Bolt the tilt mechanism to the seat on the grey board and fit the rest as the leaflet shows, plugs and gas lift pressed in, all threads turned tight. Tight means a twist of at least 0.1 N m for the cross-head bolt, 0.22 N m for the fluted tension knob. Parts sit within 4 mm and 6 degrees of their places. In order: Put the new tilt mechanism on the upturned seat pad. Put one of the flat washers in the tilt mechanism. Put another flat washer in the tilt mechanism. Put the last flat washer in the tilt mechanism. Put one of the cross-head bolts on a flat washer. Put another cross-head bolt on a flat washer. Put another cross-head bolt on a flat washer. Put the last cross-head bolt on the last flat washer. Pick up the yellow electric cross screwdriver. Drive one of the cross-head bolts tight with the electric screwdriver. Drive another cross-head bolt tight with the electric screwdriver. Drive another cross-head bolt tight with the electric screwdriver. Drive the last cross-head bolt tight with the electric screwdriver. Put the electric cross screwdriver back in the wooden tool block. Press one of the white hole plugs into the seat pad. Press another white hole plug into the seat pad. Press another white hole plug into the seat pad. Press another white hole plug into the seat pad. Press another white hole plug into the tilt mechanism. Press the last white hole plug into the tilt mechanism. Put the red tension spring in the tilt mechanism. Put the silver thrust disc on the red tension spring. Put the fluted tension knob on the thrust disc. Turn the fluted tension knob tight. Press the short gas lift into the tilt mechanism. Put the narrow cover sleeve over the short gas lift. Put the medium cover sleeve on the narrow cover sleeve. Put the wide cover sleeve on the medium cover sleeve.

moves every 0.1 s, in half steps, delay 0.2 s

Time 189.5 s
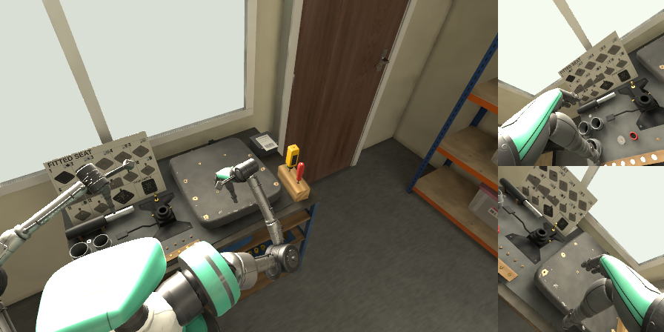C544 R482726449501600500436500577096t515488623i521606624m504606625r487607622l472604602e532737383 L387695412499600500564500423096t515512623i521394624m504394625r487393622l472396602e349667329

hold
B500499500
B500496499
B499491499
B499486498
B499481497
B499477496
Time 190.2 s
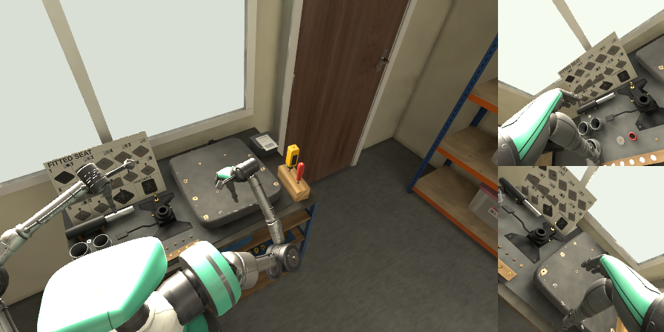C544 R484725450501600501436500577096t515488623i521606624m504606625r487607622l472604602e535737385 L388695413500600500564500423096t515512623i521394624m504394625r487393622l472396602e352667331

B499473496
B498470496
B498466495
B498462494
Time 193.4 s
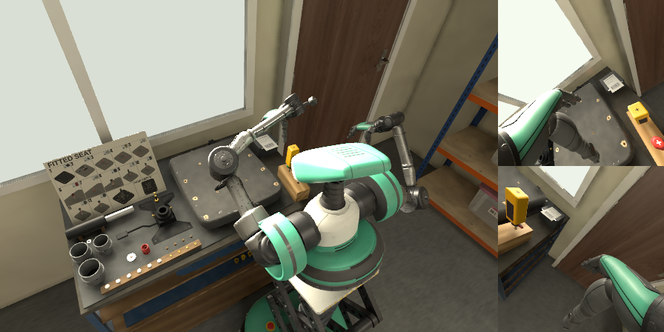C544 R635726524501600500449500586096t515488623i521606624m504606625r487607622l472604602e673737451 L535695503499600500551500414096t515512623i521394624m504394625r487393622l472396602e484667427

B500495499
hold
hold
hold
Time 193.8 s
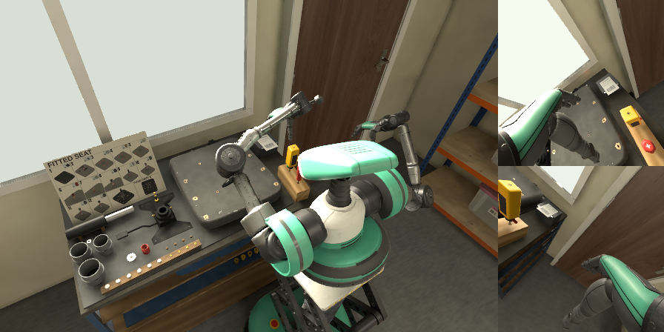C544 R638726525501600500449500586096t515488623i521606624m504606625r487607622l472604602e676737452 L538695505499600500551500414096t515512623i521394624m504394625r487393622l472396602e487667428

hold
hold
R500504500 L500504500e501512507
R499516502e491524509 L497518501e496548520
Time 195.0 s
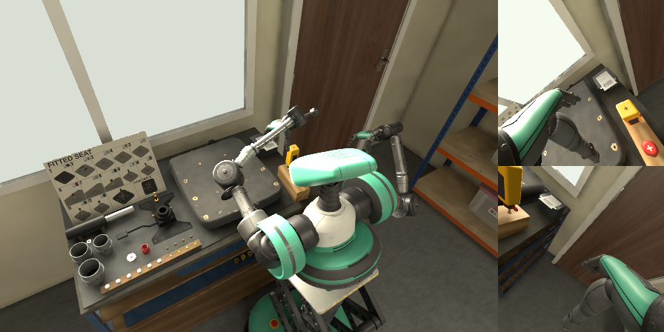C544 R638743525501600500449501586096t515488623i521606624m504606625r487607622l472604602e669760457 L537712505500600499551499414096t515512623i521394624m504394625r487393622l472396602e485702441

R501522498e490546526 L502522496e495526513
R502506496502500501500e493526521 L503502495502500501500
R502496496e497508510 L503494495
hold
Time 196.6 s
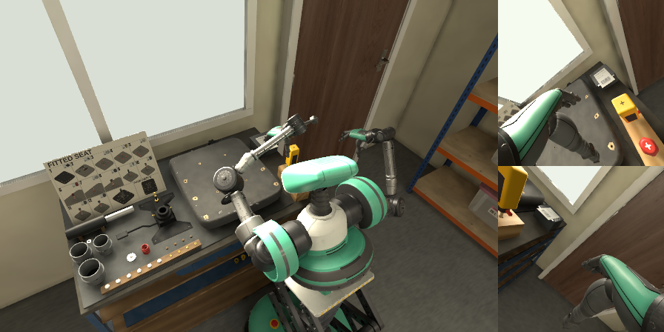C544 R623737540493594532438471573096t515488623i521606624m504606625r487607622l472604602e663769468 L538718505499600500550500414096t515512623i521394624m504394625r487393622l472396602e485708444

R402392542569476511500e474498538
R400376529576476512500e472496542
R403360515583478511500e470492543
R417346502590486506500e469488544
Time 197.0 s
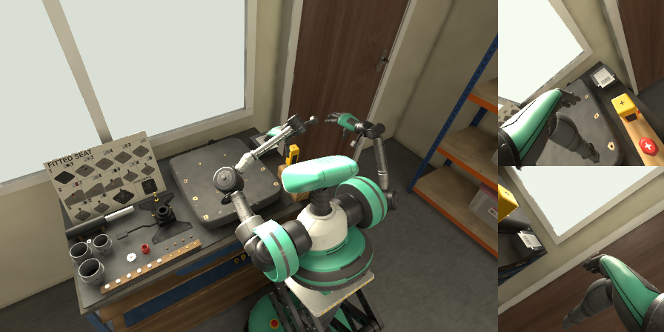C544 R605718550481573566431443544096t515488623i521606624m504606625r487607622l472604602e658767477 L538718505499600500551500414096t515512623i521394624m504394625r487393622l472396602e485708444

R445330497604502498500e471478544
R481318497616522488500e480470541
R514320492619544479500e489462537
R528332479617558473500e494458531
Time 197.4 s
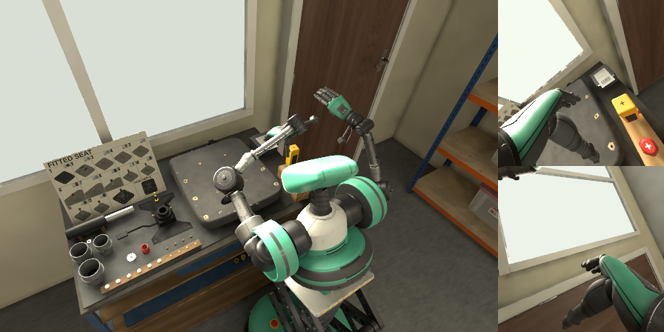C544 R590681552478514597429430494096t515488623i521606624m504606625r487607622l472604602e654762487 L538718505499600500551500414096t515512623i521394624m504394625r487393622l472396602e485708444

R527352460611562468500e500458525
R517372441606564465500
R503394428602562465500
R490418424594560465500
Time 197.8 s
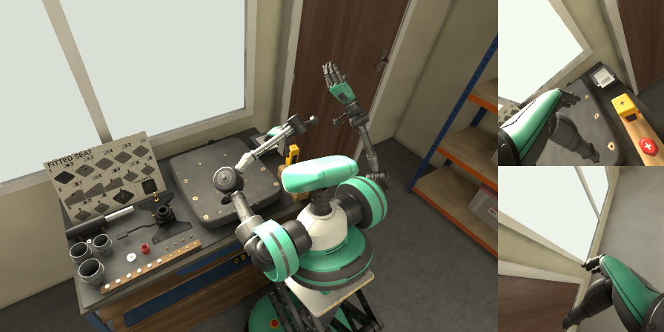C544 R596644546510437577409462481096t515488623i521606624m504606625r487607622l472604602e653752493 L538718505499600500550500414096t515512623i521394624m504394625r487393622l472396602e485708444

R480440425585556467500
R474460431574550470500
R471476441566542472500
R470488454555536475500
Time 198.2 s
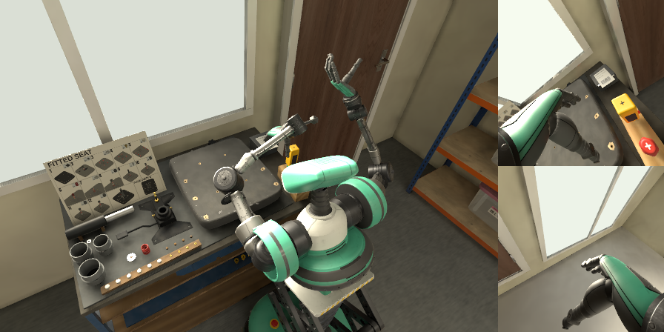C544 R593626527509402516401492509096t515488623i521606624m504606625r487607622l472604602e655744495 L538718505499600500550500414096t515512623i521394624m504394625r487393622l472396602e485708444

R475496466543528480500
R481500476531520485500
R487502486519512490500
R495500493509506496500
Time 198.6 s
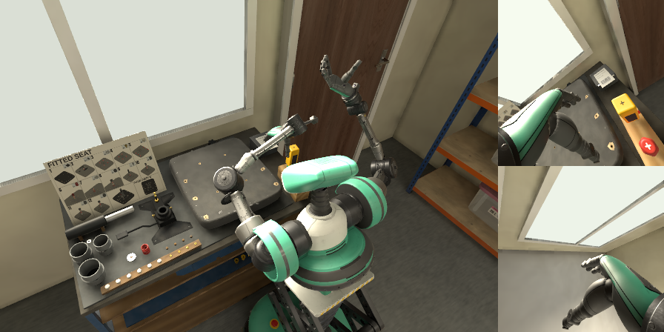C544 R586624516492403479405501532096t515488623i521606624m504606625r487607622l472604602e656739495 L538718505499600500550500414096t515512623i521394624m504394625r487393622l472396602e485708444

hold
hold
hold
R498500499501502498500
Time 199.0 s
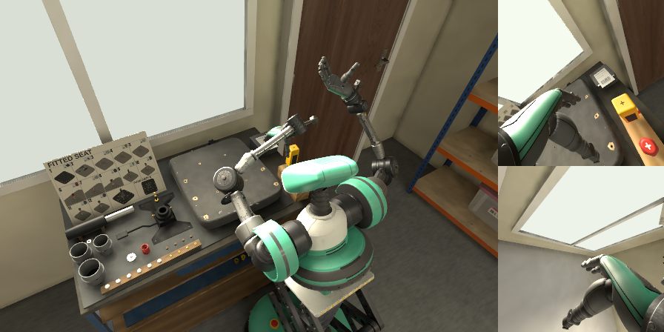C544 R585624515488405473407502536096t515488623i521606624m504606625r487607622l472604602e657739495 L538718505499600500550500414096t515512623i521394624m504394625r487393622l472396602e485708444

R490502490510506494500
R473508474526512487500
R456516460542520477500e497486505
R442530452557528467500
R428550452573534458500
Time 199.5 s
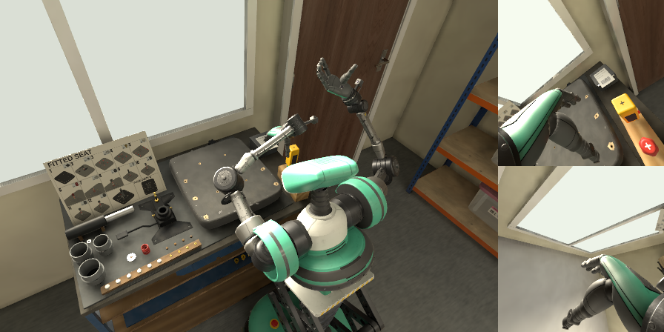C544 R581626511479410462410503543096t515488623i521606624m504606625r487607622l472604602e657737495 L538718505499600500550500414096t515512623i521394624m504394625r487393622l472396602e485708444

R424576460587538450500
R427602478594540442500e509460496
R441626508600540434500e517456489
R465642538603540424500e518460487
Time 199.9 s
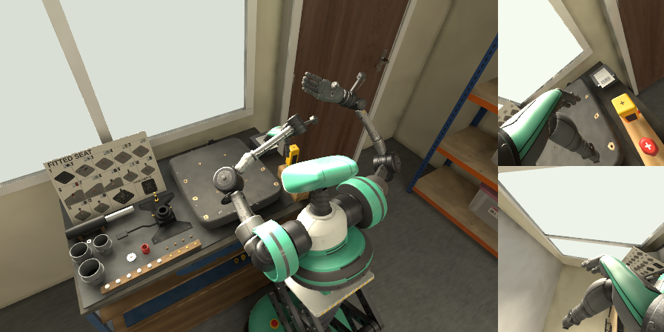C544 R564641501441455433425499566096t515488623i521606624m504606625r487607622l472604602e658730495 L538718505499600500551500414096t515512623i521394624m504394625r487393622l472396602e485708444

R500648571598540417500e517464486
R540644597590536410500e521468482
R582632609579532406500e522470480
R615612606563530407500e521476482
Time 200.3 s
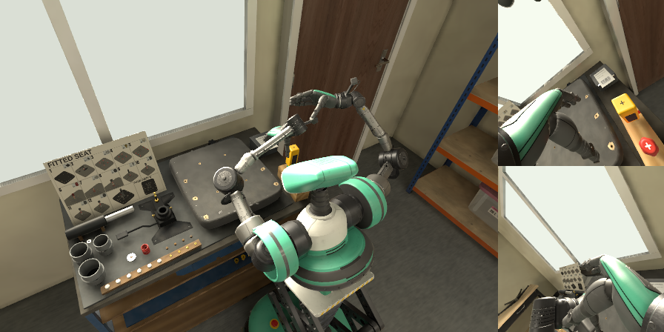C544 R560679516425553460443481580096t515488623i521606624m504606625r487607622l472604602e662722492 L538718505499600500550500414096t515512623i521394624m504394625r487393622l472396602e485708444

R637588596547528410500e517486482
R645566577534526418500e517488482
R641548555521524429500e515490481 Le498498499
R625532534510520440500e510496485
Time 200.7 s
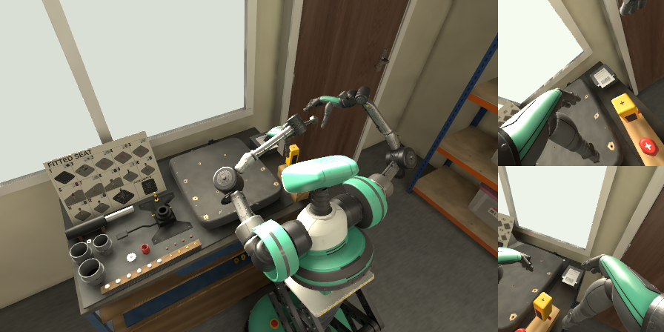C544 R586700536466594496449485585096t515488623i521606624m504606625r487607622l472604602e667718487 L538718505499600500550500414096t515512623i521394624m504394625r487393622l472396602e485708444

R599520520504516455500e505500491
R565510511501510469500e501500494
R533504502501506482500e501498498
R510500499
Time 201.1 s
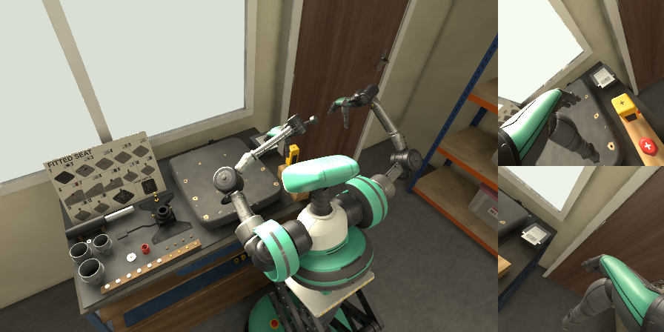C544 R612707543505600505458498591096t515488623i521606624m504606625r487607622l472604602e669718485 L538718505499600500551500414096t515512623i521394624m504394625r487393622l472396602e484708444

hold
hold
hold
hold
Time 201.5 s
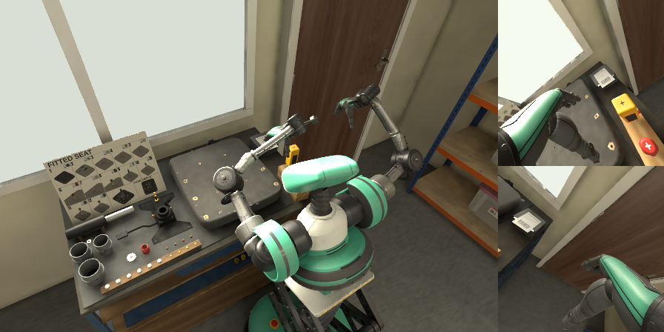C544 R615707544511599505459500591096t515488623i521606624m504606625r487607622l472604602e669717484 L538718505499600500550500414096t515512623i521394624m504394625r487393622l472396602e485708444

hold
R498498499
R498498499
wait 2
R488506509t500504501i500497501m500496500r500496500l500497502 L472492489500504500500t500499500i500501500r500502500l500501501e469488478
R479518518501502498500t500509501i500491501m500490500r500491500l500493504 L439486478500512500500t500493502i500504501m500502500e438476455
R476542519t500511501i500489501m500488500r500488500l500491505 L413488468500522500500t500499500i500501500e411474426
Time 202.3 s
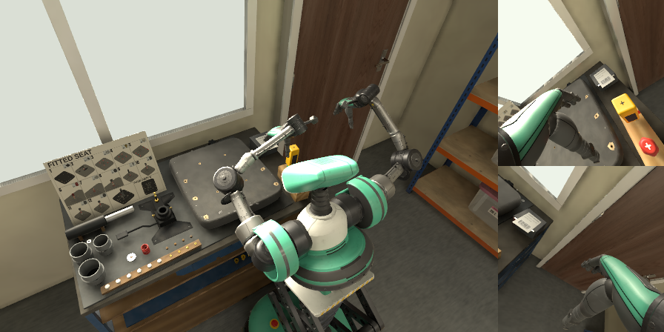C544 R614707544510599505459500591096t515488623i521606624m504606625r487607622l472604602e668717485 L537718504499600500550500413096t515512623i521394624m504394625r487393622l472396602e482707442

R480562516502502496500t500513500i500488500m500488500r500488500l501491504 L399494463500530500500e402480405
R488558509t500512500i500489500m500488500r500488500l501490504 L394496460500536500500i500499500e407498399
R495542504503502499500t500507500i500497500m500498500r500494500l500495502 L395502458500538500500t500501500e418528405
R499522502t501523499i500488500m500492500r500495500l500495501 L394508460498536499500e432544412
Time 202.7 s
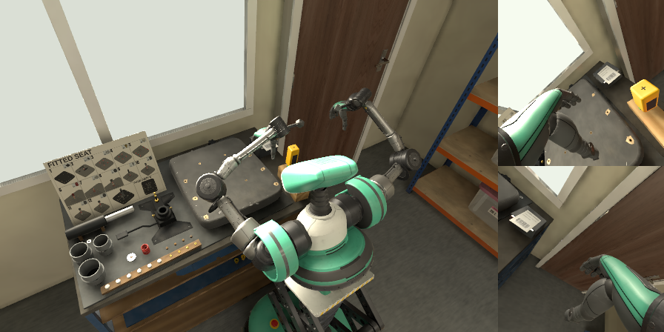C544 R610717548513599505461500592075t515502624i521592625m504592625r488593622l472594607e670719484 L518716498499600500534500406096t515510623i521396624m504396625r488395622l472397603e462703424

R498506499500502500500t500502500i500497500m500497500 L393512462498536499500e443546412
Rt500515499i500492500m500494500 L392514464500538500500e454546413
R501500498t499491500i500503500m500500499l499503499 L395518463500538500500e464544416
Rm500501500l499504499 L396522461500536500500e474538422
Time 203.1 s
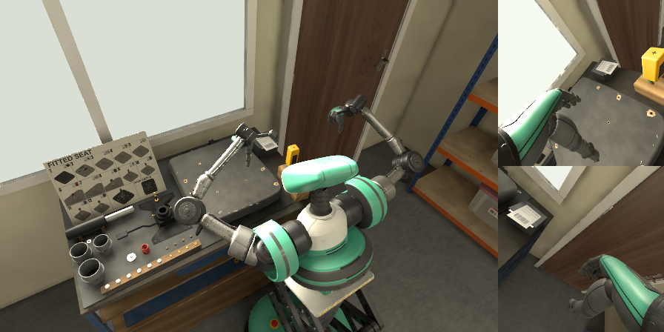C544 R609721548513599506462500593053t516516624i521583626m504585625r488586622l473585610e671720483 L495718489500600500506500400096t515511624i521396625m504396625r488395622l472397603e450713404

L396524461499536502500
R500498500 L398528462499538502500
Rl499503499 L398532462500538500500
L398534465500536500500
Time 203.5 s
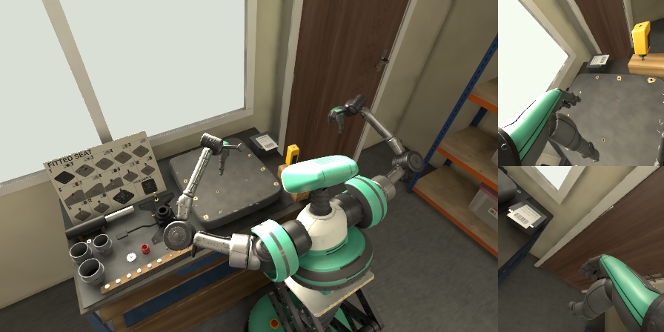C544 R610722548513599506462500593061t515509624i521585626m504586625r488586622l473587610e671720483 L472723481499600500479500402096t515510624i521396625m504396625r488395622l472397603e445721389

L400538466499536502500
L403542465499538502500
L403548465499538502500e499508493
L406552467500538500500e500506500
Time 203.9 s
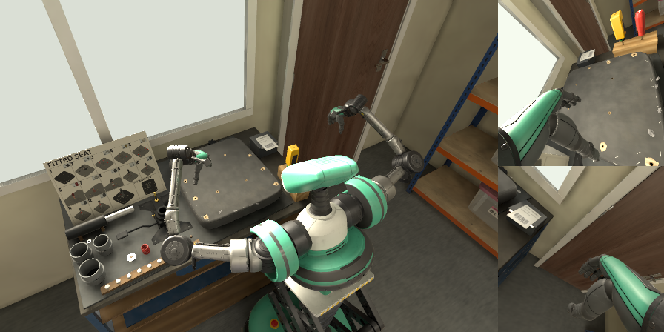C544 R609722548513599506462500593062t515509624i521585626m504586625r488586622l472588610e671720483 L451731474500600500453500412096t515510624i521396625m504396625r488395622l472397603e445726382

L409556466500538500500
L413562468499538502500
L416566470499538502500
L421572470499534502500
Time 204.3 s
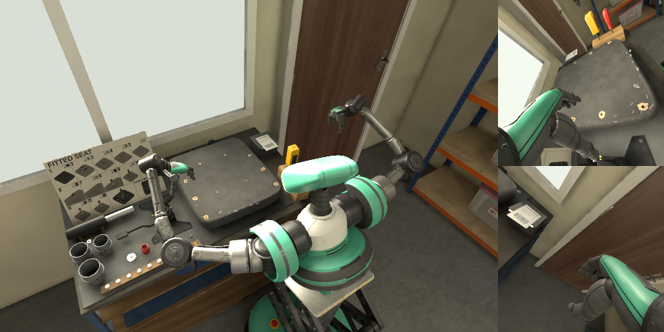C544 R610722548513599506462500593062t515509624i521585626m504586625r488586622l472587610e670720483 L430742466501600500430501429096t515510624i521396625m504396625r488395622l472397603e445728385

L426574473499530502500
L443564480499520502500
L460548485501510503500
L479526493
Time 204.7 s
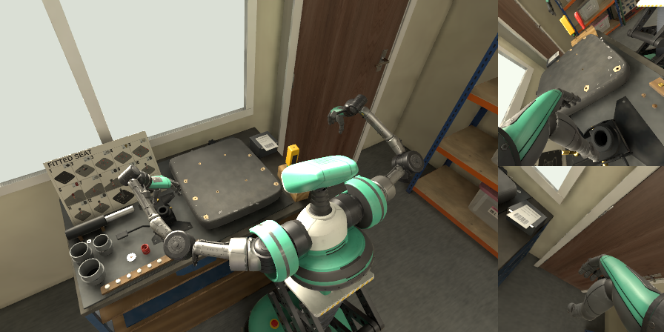C544 R609722548513599506462500593062t515509624i521585626m504586625r488586622l472587610e670720483 L414758460501600500415501447096t515510624i521396625m504396625r488395622l472397603e446729394

hold
L500500500499500502500
hold
hold
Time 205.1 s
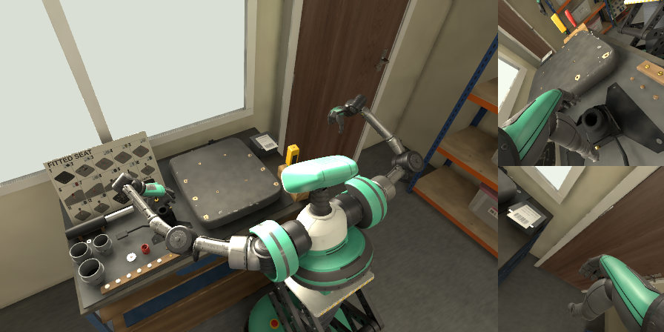C544 R610722548513599506462500593062t515509624i521585626m504586625r488586622l472587610e670720483 L410763459500600500414500449096t515510624i521396625m504396625r488395622l472397603e446730395

hold
L497518505t500497501i500502501m500501500r500502500l500501501
L495538509501498503500t500490502i500505501m500503500
L496552507t500497501i500502501m500501500
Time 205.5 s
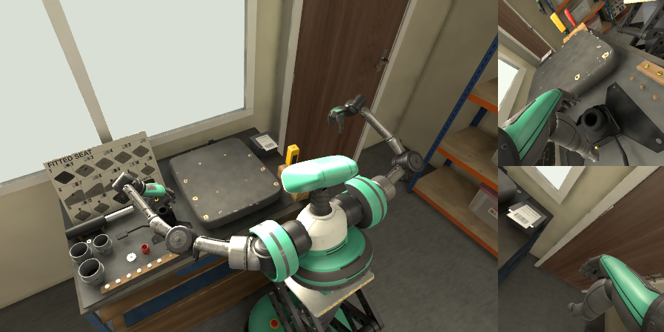C544 R610722548513599506462500593062t515509624i521585626m504586625r488586622l472587610e670720483 L409764459500600500414500449096t515510624i521396625m504396625r488396622l472397603e446730396

L497556501t500489502i500505501m500504500r500506500l500504502
L501546498t500499499i500498499m500505500r500505500
L501530498m500505500r500505500l500504502
L499514497t500506499i500493498m500505500r500505500l500505502
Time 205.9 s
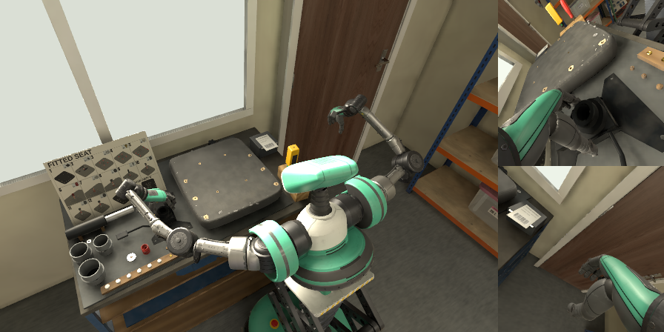C544 R609722548513599506462500593062t515509624i521585626m504586625r488586622l472587610e670720483 L409775460499600500414499449084t515501626i521404627m504400625r488401622l472403606e447735395

L498508499m500505500r500505500l500505502
Lm500501500r500505500
Lt500479501i500506501m500505500r500499500l500497499
Lt501458499i500517503m500511500
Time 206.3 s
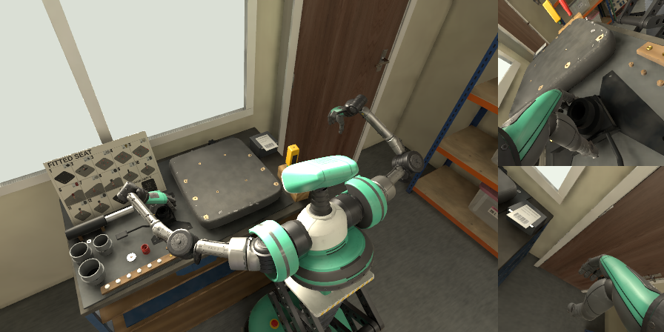C544 R609722548513599506462500593062t515509624i521585626m504586625r488586622l472587610e670720483 L409777460499600500414499449091t515507625i521399626m504403625r488407622l472408608e447735395

Lt503446493i499525503m500516500
L500500500t501451492i499524502m500517499
Lm500517499
L500496500
L500472500i500523502
L501440503500500500500e498470504
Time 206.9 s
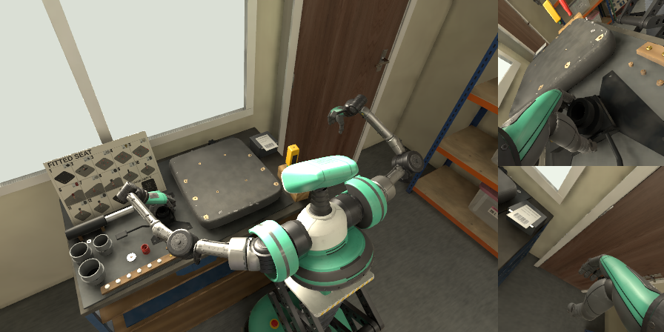C544 R610722548513599506462500593062t515509624i521585626m504586625r488586622l472587610e670720483 L409777460499600500414499449080t516499625i520403627m504404625r488405622l472404607e447735395

L511402508
L524384511
L538378518
L549388527
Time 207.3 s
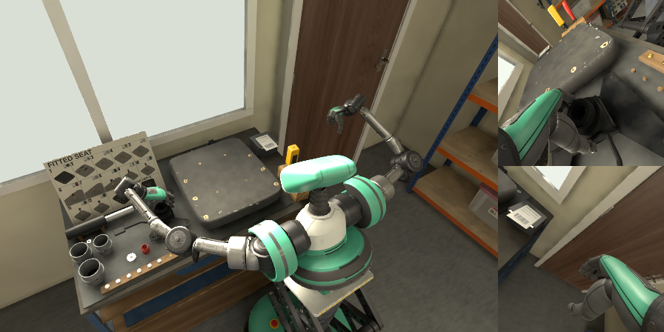C544 R609721548513599506462500593062t515509624i521585626m504586625r488586622l472587610e670720483 L411762462500600500414500448080t515499625i521404627m504405625r488405622l472404607e446729396

L560404535
L569420540
L578430545e505484512
L585442549e507488513
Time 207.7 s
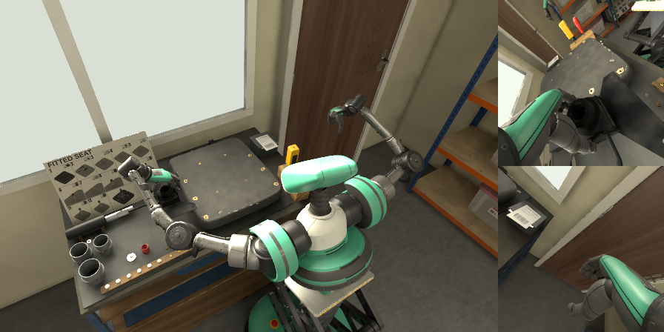C544 R609722548513599506462500593062t515509624i521585626m504586625r488586622l472587610e670720483 L420745468499600500414499448080t515499625i521404627m504405625r488405622l472404607e447724399

L587454553e508494518
L591464555e510498524
L593478555e511502529
L593486555e512502527
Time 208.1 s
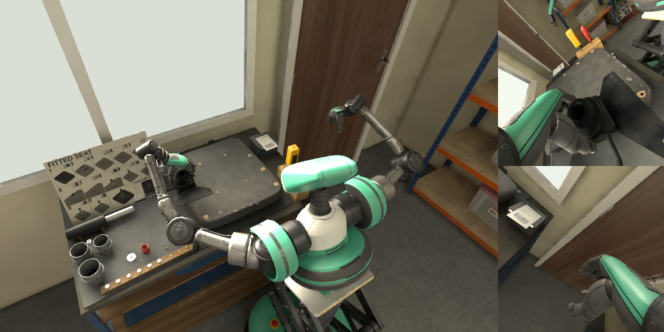C544 R609722548513599506462500593062t515509624i521585626m504586625r488586622l472587610e670720483 L438735479499600500414499448080t515499625i521404627m504405625r488405622l472404607e448723403

L592498553e512506527
L590508552e513510530
L587522553e514514528
L582536550e514520528
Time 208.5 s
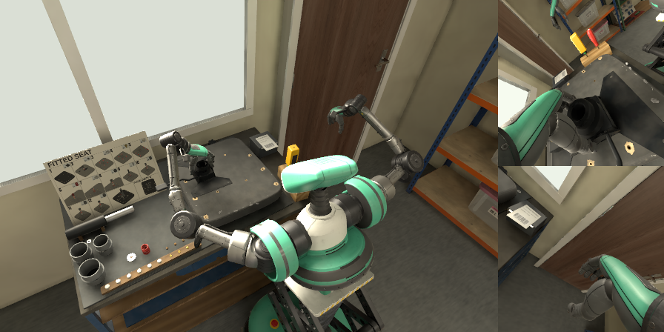C544 R609722548513599506462500593062t515509624i521585626m504586625r488586622l472587610e671720483 L458735491499600500414499449080t515499625i521404627m504405625r488405622l472404607e450724410

L571552541e512528520
L556564531e508532514
L533562518e504530502
L517548507e500522496
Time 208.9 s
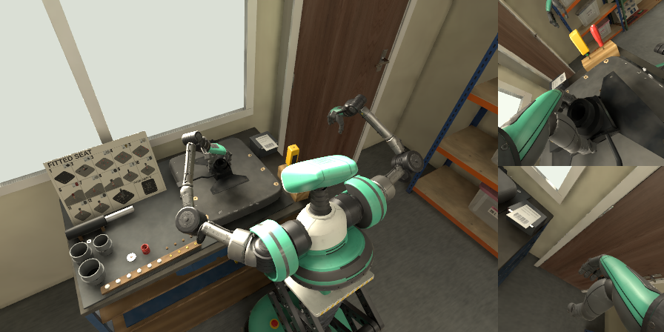C544 R609722549513599506462500593062t515509624i521585626m504586625r488586622l472587610e670720483 L475746501499600500414499449080t515499625i521404627m504405625r488405622l472404607e453730415

L504522500e499510493
hold
hold
hold
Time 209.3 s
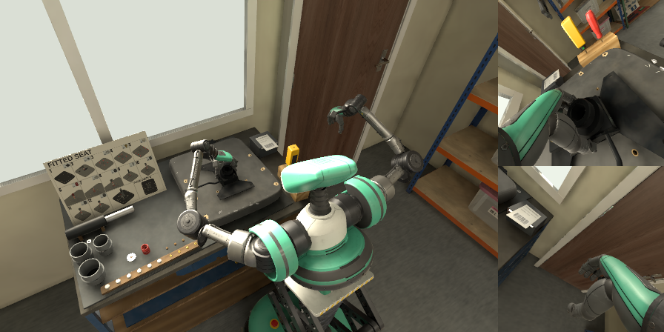C544 R609722549513599506462500593062t515509624i521585626m504586625r488586622l472587610e670720483 L478757503499600500414500449080t515499625i521404627m504405625r488405622l472404607e453734414

hold
hold
L502486496
hold
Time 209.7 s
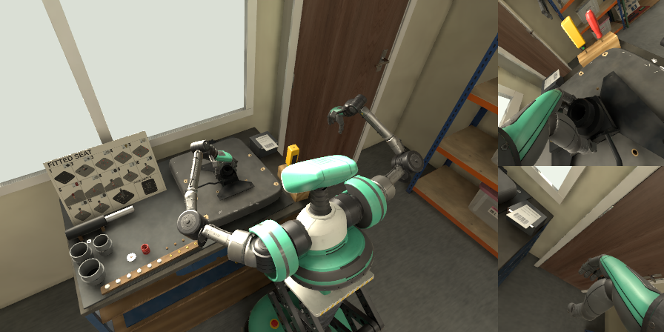C544 R609722549513599506462500593062t515509624i521585626m504586625r488586622l472587610e670720483 L478757503499600500414500449080t515499625i521404627m504405625r488405622l472404607e453734414

L502486496t503451492i499521502
hold
hold
L493490512
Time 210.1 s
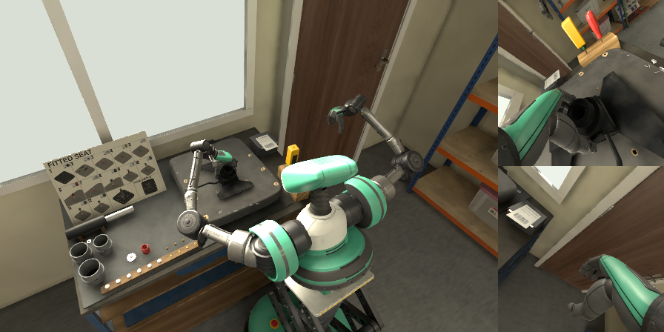C544 R609722549513599506462500593062t515509624i521585626m504586625r488586622l472587610e670720483 L478756503499600500414500449080t515499625i521404627m504405625r488405622l472404607e453734414

L487492527499498502500
L483494536
L483494536501498503500
L484498530
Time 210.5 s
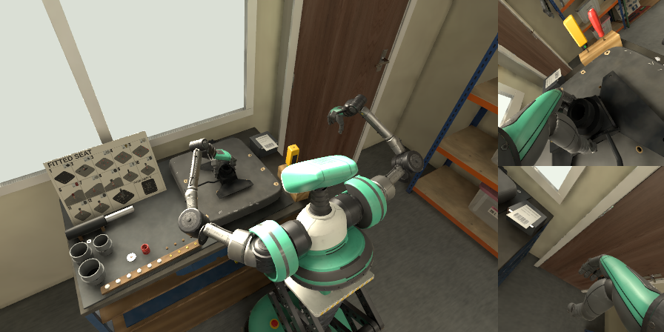C544 R609722548513599506462500593062t515509624i521585626m504586625r488586622l472587610e670720483 L476756507499600500415499448080t516499625i521404627m504405625r488405622l472404607e455733419

L488502521502498501500
L494498511
L499492502
hold
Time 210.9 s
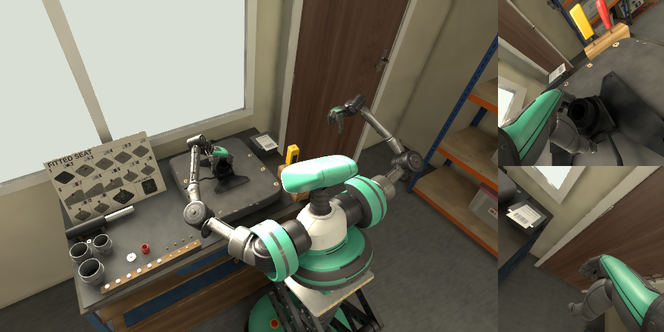C544 R609722549513599506462500593062t515509624i521585626m504586625r488586622l472587610e670720483 L472759513499600500415499447080t516499625i521404627m504405625r488405622l472404607e458732423

L504488497
hold
hold
hold
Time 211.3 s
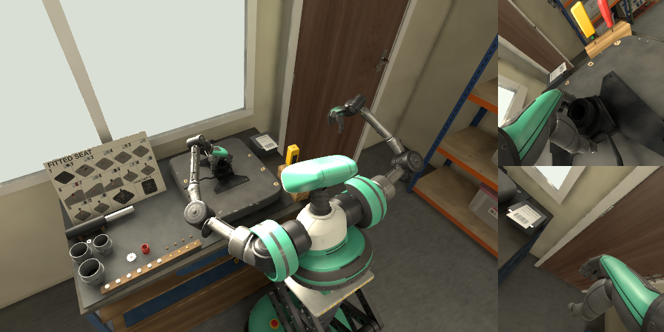C544 R609722549513599506462500593062t515509624i521585626m504586625r488586622l472587610e670720483 L472759513499600500415499447080t516499625i521404627m504405625r488405622l472404607e458732423

L504488497
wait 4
L501488498501502503500
L501492498
L502496496t501451492i499520502m501516499
L502498496
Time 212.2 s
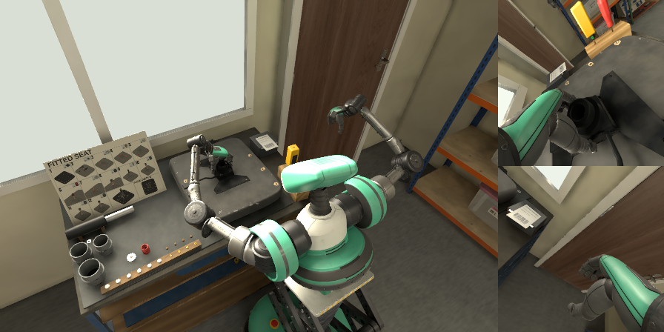C544 R609722549513599506462500593062t515509624i521585626m504586625r488586622l472587610e670720483 L472759514499600501415499447080t516499625i521404627m504405625r488405622l472404607e458732424

L501498498
L501498498
L501490498
hold
